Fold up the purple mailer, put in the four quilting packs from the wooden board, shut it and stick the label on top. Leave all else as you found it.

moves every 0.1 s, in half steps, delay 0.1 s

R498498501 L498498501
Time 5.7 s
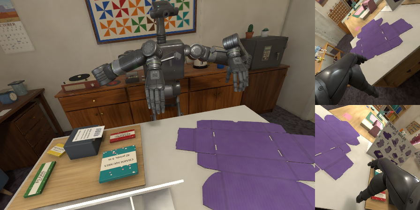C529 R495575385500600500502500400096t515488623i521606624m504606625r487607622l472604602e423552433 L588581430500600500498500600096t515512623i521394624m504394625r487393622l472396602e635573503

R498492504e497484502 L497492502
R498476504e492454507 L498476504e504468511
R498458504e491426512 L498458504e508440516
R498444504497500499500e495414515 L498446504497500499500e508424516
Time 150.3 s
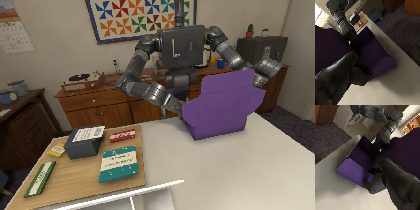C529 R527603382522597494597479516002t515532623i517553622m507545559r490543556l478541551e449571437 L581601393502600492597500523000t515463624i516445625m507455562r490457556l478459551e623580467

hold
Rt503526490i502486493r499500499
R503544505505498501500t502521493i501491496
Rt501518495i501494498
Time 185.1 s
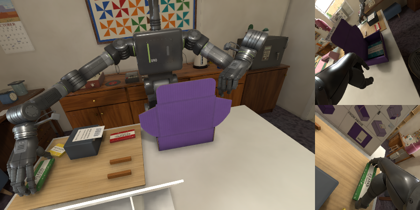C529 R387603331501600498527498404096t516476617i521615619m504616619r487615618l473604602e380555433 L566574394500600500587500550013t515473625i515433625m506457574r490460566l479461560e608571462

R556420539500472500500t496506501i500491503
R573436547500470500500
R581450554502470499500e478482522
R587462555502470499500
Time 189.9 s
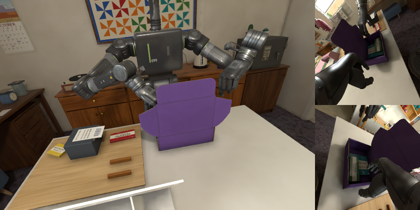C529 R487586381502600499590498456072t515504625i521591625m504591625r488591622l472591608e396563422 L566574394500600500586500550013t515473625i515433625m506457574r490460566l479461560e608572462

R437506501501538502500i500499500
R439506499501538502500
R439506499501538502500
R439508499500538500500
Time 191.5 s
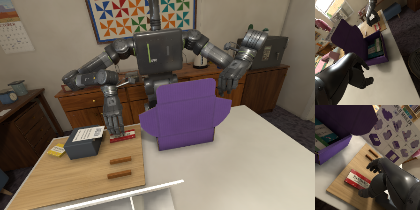C529 R449597379500600500524500403072t515504625i521590625m504591625r488591622l472593608e375560443 L566574394500600500586500550013t515473625i515433625m506457574r490460566l479461560e608572462

hold
hold
R498500501
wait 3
R501526502500502500500t500499500i500501500r500501500
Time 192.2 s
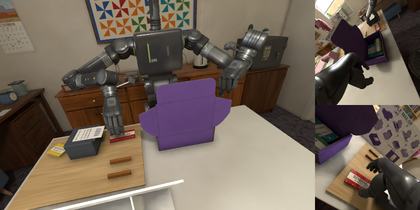C529 R448597379500600500524500403072t515504625i521590625m504591625r488591622l472593608e375560443 L566574394500600500586500550013t515473625i515433625m506457574r490460566l479461560e608572462

R501550502500504500500
R502554503e502514508
R501538502
R498528501
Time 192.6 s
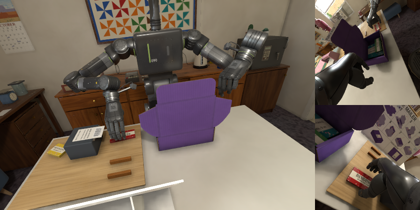C529 R449606379500600500522500403073t515503625i521591625m504591625r488592622l472593608e375562444 L566574394500600500586500550013t515473625i515433625m506457574r490460566l479461560e608571462

R499522503
R501510502
R501502502
Rm500501500
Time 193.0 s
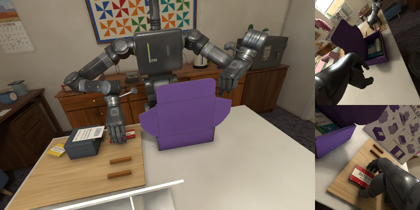C529 R449609379500600500522500403073t515503625i521591625m504591625r488592622l472593608e376563445 L566574395500600500586500550013t515473625i515433625m506457574r490460566l479461560e608571462

Rt500502500i500497500m500497500r500498500l500495501
Rt500508500i500492500m500491500r500492500l500489501
Rt500511500i500488500m500488500r500488500l500486501
Rt500511500i500488500m500488500r500488500l500488500
Rt500510500i500488500m500488500r500488500l500489500
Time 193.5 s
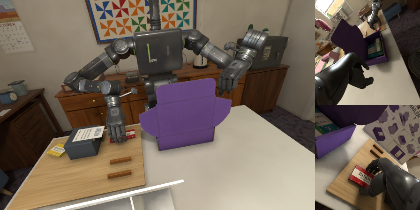C529 R449609379500600500522500403052t515512625i521579625m504580625r488580622l472577609e376563445 L566574395500600500586500550013t515473625i515433625m506457574r490460566l479461560e608571462

Rt500499500i500499500m500498500r500495500l500498500
Rt500507499i500498499m500501499r500499500l500503500
Rt500515498i500496499m500501499r500499499
Rt500520497i500493499m500498499
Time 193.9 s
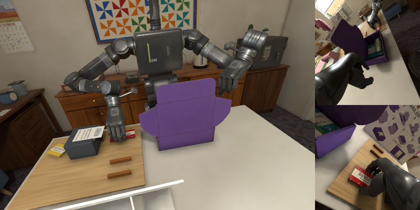C529 R449609379500600500522500403051t516512624i521578625m504579625r487577622l472576609e376563445 L566574395500600500586500550013t515473625i515433625m506457574r490460566l479461560e608571462

Rt500517498
Rt500519498i500489499m500494500r500498500l500497500
hold
Rt500518497
hold
R501486502
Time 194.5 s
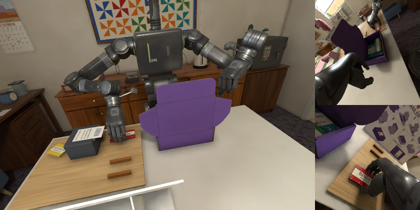C529 R449609379500600500522500403049t516513624i521578625m504578625r487578622l472574609e375563445 L566574395500600500586500550013t515473625i515433625m506457574r490460566l479461560e608571462

R501464502
R509436499
R524418502500502500500
R549418503
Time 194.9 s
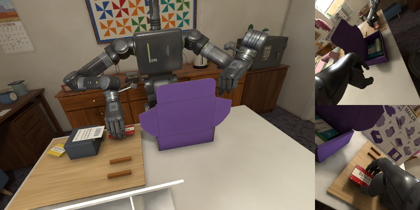C529 R450599379500600500522500402049t516514624i521578625m504578626r487578622l472574609e377561442 L566574395500600500586500550013t515473625i515433625m506457574r490460566l479461560e608571462

R575430504500504500500
R594448504
R604464505500502500500
R608476505500502500500e601518427
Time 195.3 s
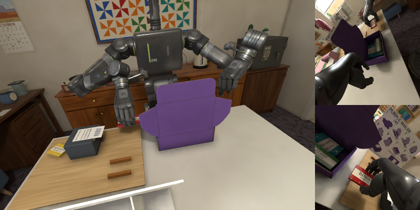C529 R468588380500600500520500402049t516514624i521578625m504578626r487578622l472574609e392566428 L566574394500600500586500550013t515473625i515433625m506457574r490460566l479461560e608571462

R608486505e605514434
R608492505498504501500t499518497m501494498e607512445
R609496507e609512455
R607500508e607506464
